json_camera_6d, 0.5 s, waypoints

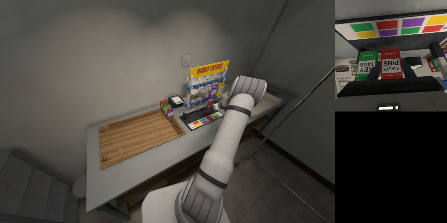R 357 -33 942, -34 12 93, -88 31 -36, 57. Base. Head -14 41. Camera 715, 0 -75 -66
{"arm": {"position": [0.357, -0.033, 0.942], "rotation": [0.335, 0.942, -0.001, -0.880, 0.312, -0.357], "gripper": 0.057}, "base": [0.000, 0.000, 0.000], "head": [-0.247, 0.721]}

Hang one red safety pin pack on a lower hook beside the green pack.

{"arm": {"position": [0.353, -0.034, 0.951], "rotation": [0.335, 0.942, 0.000, -0.881, 0.313, -0.356], "gripper": 0.054}, "base": [0.001, 0.000, -0.001], "head": [-0.248, 0.721]}
